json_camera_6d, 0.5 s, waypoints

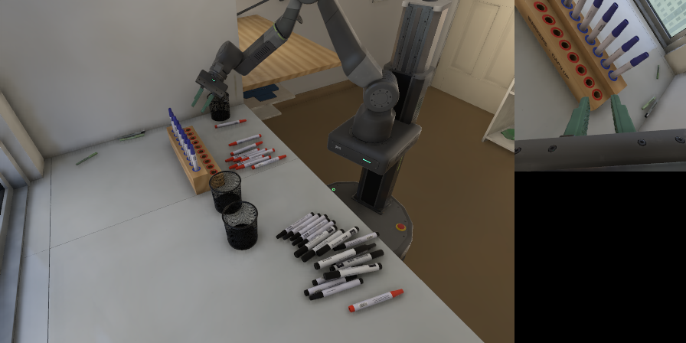R -216 -240 1142, -50 86 0, -83 -49 -26, 28. Base. Camera 1503, -4 -76 -65
{"arm": {"position": [-0.216, -0.240, 1.142], "rotation": [0.229, 0.131, -0.965, -0.833, -0.486, -0.264], "gripper": 0.028}, "base": [0.000, 0.000, 0.000]}

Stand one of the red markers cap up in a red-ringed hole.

{"arm": {"position": [-0.167, -0.252, 1.170], "rotation": [0.590, 0.478, -0.651, -0.563, -0.335, -0.755], "gripper": 0.028}, "base": [0.000, 0.000, 0.000]}
